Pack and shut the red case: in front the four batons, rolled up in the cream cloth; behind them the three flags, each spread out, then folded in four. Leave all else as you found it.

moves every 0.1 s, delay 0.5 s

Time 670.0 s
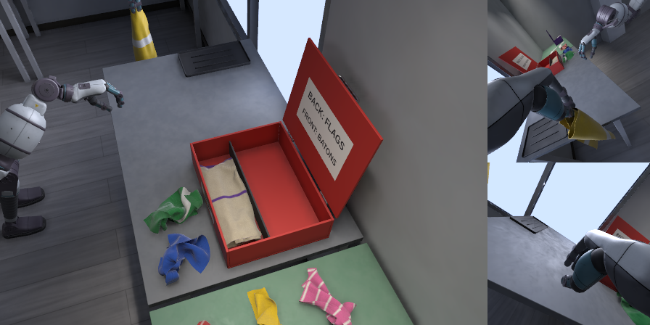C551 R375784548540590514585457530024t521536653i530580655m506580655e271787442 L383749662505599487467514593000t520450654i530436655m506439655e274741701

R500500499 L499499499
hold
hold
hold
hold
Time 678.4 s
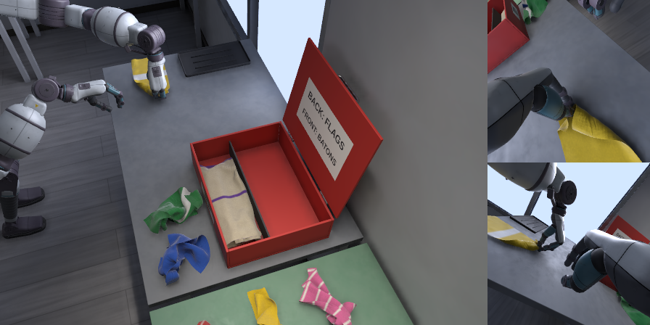C551 R375784548540591514585458530024t521536653i530580655m506580655e271787442 L409805588489594531469467589000t520450654i531436655m506438655e308738636

L500500500496500499500i500489499m500492500
L500500500496500499500t500503500i500492499m500497500e499499510
L500500498496500499500i500496499e499499509
L500500499497500499500e498497509
L500500499498500499500
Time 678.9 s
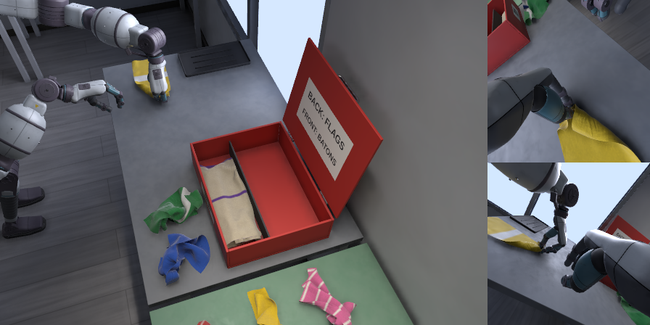C551 R375784548540591514585458530024t521536653i530580655m506580655e271787442 L410805586490595529468469590006t521456653i529430656m506429655e308736637

Li500501501
L500501500t500498500i500498501
Lt501495499i500501500m500502500
Lt501491498i500503499m500504499
R500500500 Lt501494498i500503499m500503499
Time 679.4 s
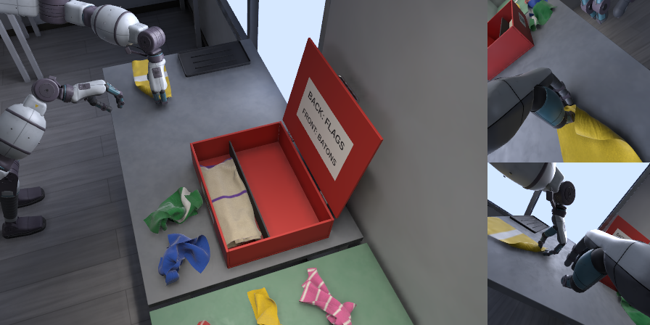C551 R375784548540591514585458530024t521536653i530580655m506580655e271787442 L410805585492597523468475591017t521460653i530422654m506423655e308735641

Lt500498500i500501500
Lt499507502m500497501
Lm500497501
hold
Lt500502500
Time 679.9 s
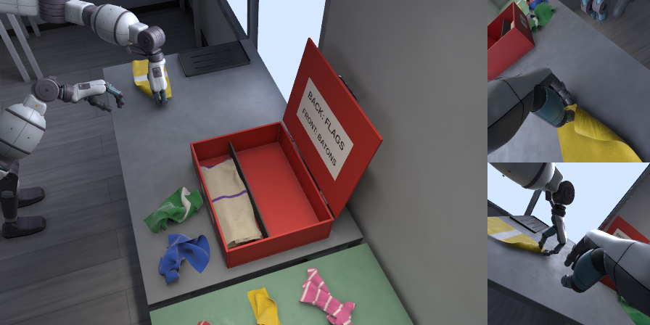C551 R375784548540591514585458530024t521536653i530580655m506580655e271787442 L410805585492597523468476591009t522454652i530424654m506426654e308735641

hold
hold
L501499503494500498500t500501500i500499501m500499500e496503513
L501499505488500496500t500502500m500498500
L502499509485500495500t500505500i500496500m500495500
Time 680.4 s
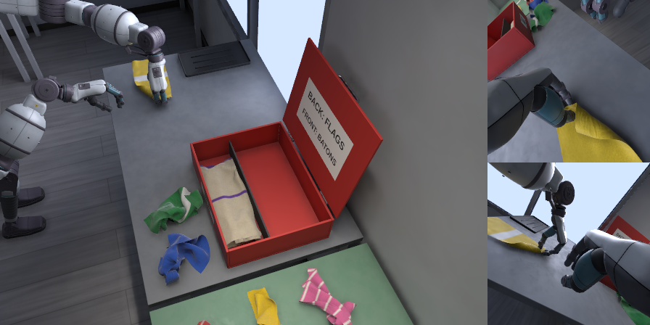C551 R375784548540591514585458530024t521536653i530580655m506580655e271787442 L410805585492597523468476591015t521460653i530424654m506424655e308735641

L502499508485500495500t500501500i500499500m500499500
L502498508486500495500t500503500i500497500m500497500
L500498506487500496500t500501500i500499500m500499500
L494500504491500497500t500505500i500496500m500496500e489512521
L488501501t500501500i500499500m500499500
L484501500t500503500i500497500m500497500
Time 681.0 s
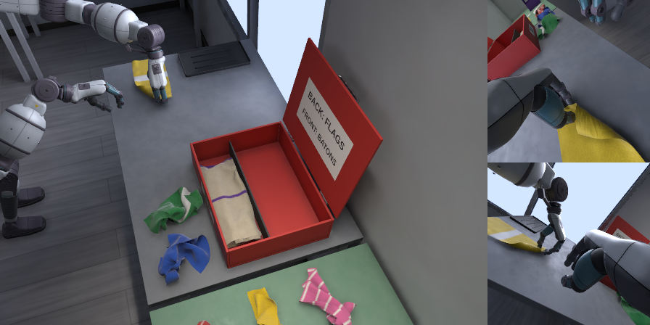C551 R375784548540591514585458530024t521536653i530580655m506580655e271787442 L411805587497600509467491594022t521463653i530421655m506421655e304740650

L483501498
L485501496
L486501494
L487500493
L487500493
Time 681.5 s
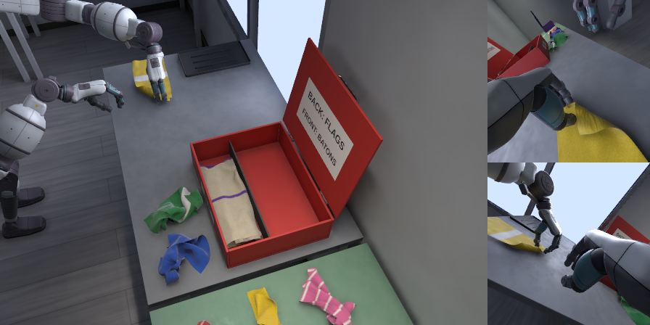C551 R375784548540591514585458530024t521536653i530580655m506580655e271787442 L409804588503600494467507594027t521466653i530418655m506418655e299746660

L487500493
L486500492
L487500492e496500509
L487499491
L487499490
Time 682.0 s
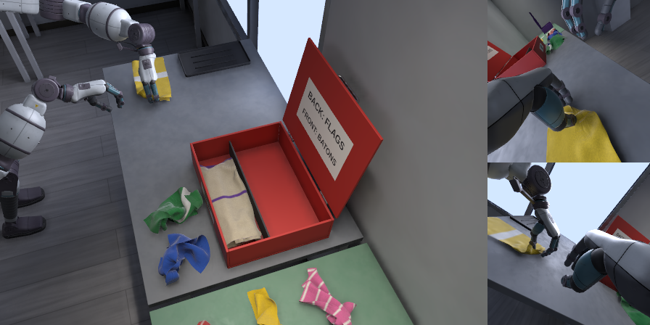C551 R375784548540591514585458530024t521536653i530580655m506580655e271787442 L401805586503600494467507594031t521468653i530416655m506416655e295749666

L487499490
L487500490
L488497491
L490490494
L494481497
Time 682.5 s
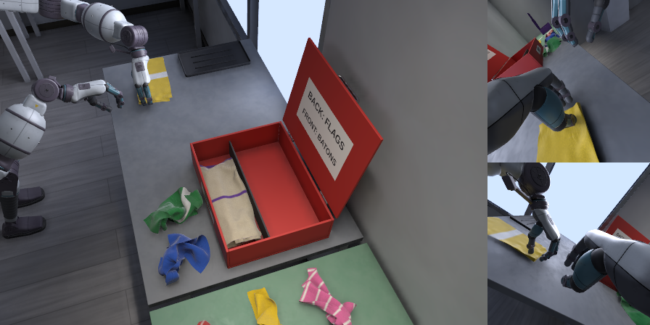C551 R375784548540591514585458530024t521536653i530580655m506580655e271787442 L395804582503600494467507594031t521468653i530416655m506416655e293749670

L497475498
L497476498e502487505
L498485499
L499494500
hold
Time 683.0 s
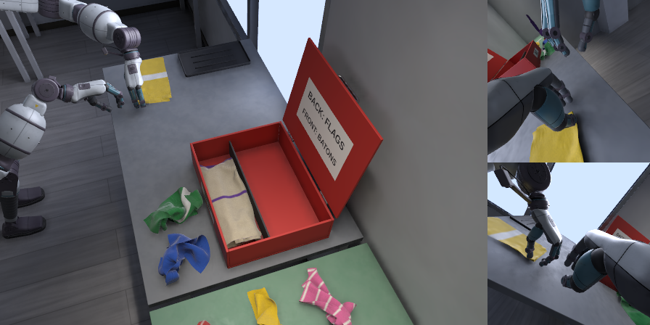C551 R375784548540591514585458530024t521536653i530580655m506580655e271787442 L389802578503600494467507594031t521468653i530416655m506416655e292749673

hold
hold
L501495506t501503500i500497500m500498500
L502492512t501506500i500494500m500494500
L503490517t500509500i500491500m500491500
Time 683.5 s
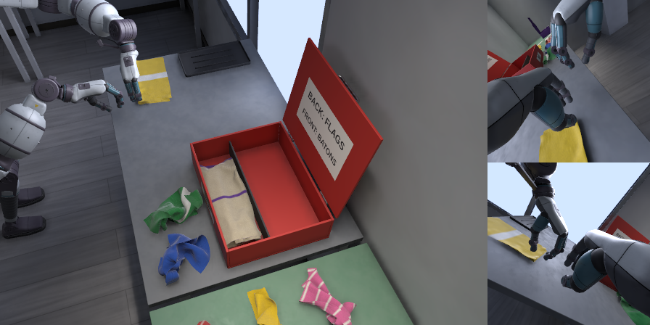C551 R375784548540591514585458530024t521536653i530580655m506580655e271787442 L388794577502600493467507594031t521468653i530416655m506416655e292746674

L503493518t500511500i500490500m500490500
L503494518501501501500t500511500i500489500m500489500
L503496518t500511500i500489500m500489500
L504496518t500511500i500489500m500489500
L504498519501500500500t500511500i500489500m500489500
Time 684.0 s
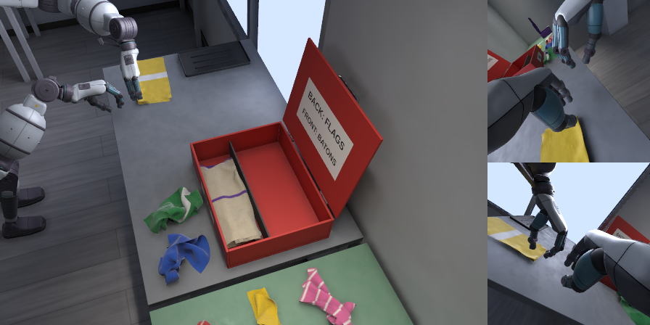C551 R375784548540591514585458530024t521536653i530580655m506580655e271787442 L388792580502600493467507594039t521472653i530412655m506412655e292745676

L504498519t500511500i500489500m500489500e498494507
L503499519501501500500t500511500i500490500m500489500
L503499519t500508500i500493500
L503501518
L504501519501500501500
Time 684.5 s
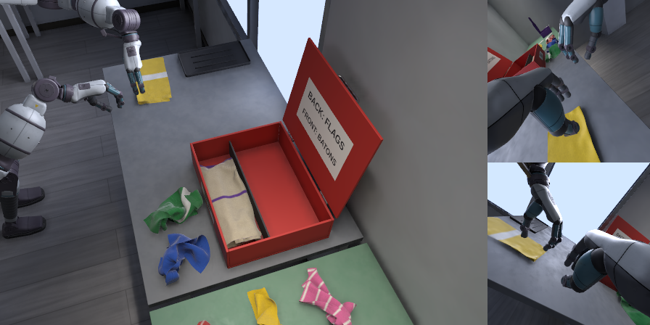C551 R375784548540591514585458530024t521536653i530580655m506580655e271787442 L390790589502600494468506595074t521489653i530394655m505394655e291743679

L504502519
L504502518501501500500
L503504518
L504504518
L504506518
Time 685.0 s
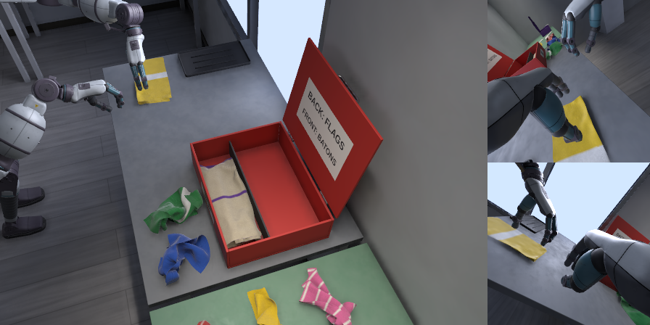C551 R375784548540591514585458530024t521536653i530580655m506580655e271787442 L392789599502600495469505595099t521502653i530382655m505382655e289742682

L504507517501501501500
L503509517e499498502
L503509515
L503511515501500500500
L502514513
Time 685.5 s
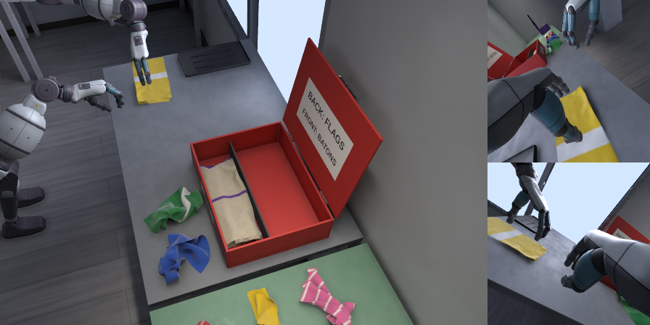C551 R375784548540591514585458530024t521536653i530580655m506580655e271787442 L394791608501600496470504595099t521502653i530382655m505382655e288742684

L502516511501501500500
L501518508
L501517505
L501514502501500500500
L500508500
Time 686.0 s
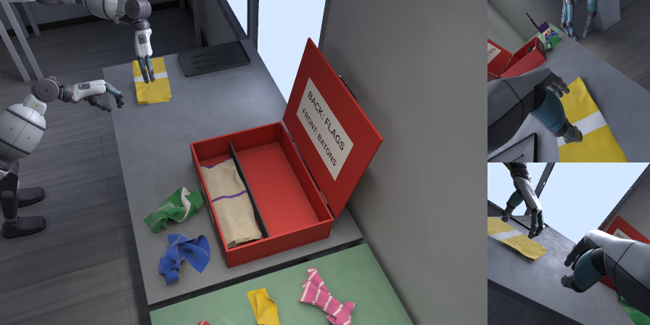C551 R375784548540591514585458530024t521536653i530580655m506580655e271787442 L395796616501600498471502596099t521502653i530382655m505382655e287743684

L500506499
L500507500
L500507500
L500506500
hold
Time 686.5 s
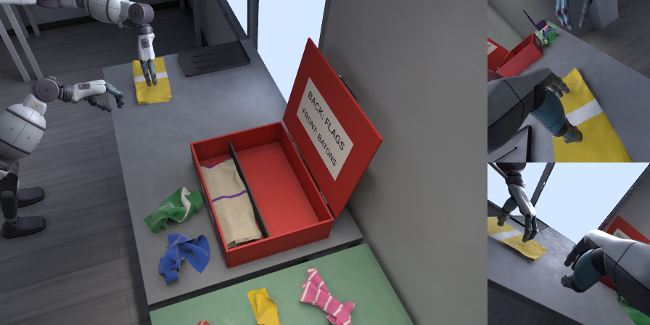C551 R375784548540591514585458530024t521536653i530580655m506580655e271787442 L396803619500600499472501596099t521502653i530382655m505382655e287746683

L500501500
hold
hold
L500502500
L500503500m501500500
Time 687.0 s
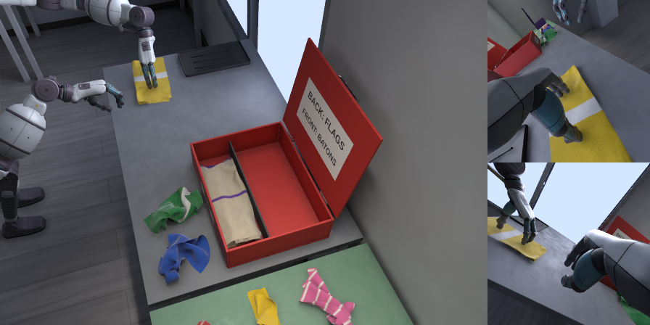C551 R375784548540591514585458530024t521536653i530580655m506580655e271787442 L396806619500600499472501596099t521502653i530382655m505382655e287747682

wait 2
L500503500501500501500t501500500
L500503500502499501500
L498503498502494501500e498497506
L497504497501488501500
L497504497501485501500
L497504497501484501500m499499500
L497504496501483500500
